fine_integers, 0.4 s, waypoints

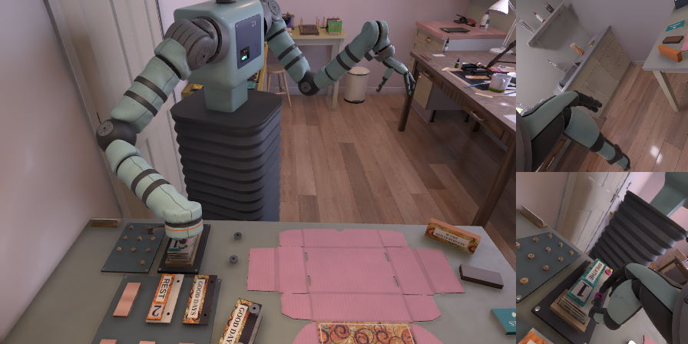R 99 -514 896, -20 -7 -98, -34 94 0, 4, tips 15 27 90, 15 50 92, 5 37 56. L 525 183 1116, 0 0 -100, -100 0 0, 81, tips 13 10 103, 18 -89 104, 3 -90 105. Base. Camera 527 -976 1519, -34 75 -57, 92 40 -3
9854,-51405,89583,5106,-28904,533,404,1492,2666,9037,1505,5004,9181,504,3654,5609,52506,18347,111590,22218,-22208,-40,8060,1277,1033,10332,1779,-8904,10426,345,-8952,10525,0,0,0

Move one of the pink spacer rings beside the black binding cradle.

9870,-51418,89845,5094,-28901,510,0,1492,2966,8937,1505,4704,9081,504,3656,5634,52499,18360,111591,22217,-22208,-18,8060,1277,1033,10332,1779,-8904,10426,345,-8952,10525,0,0,0
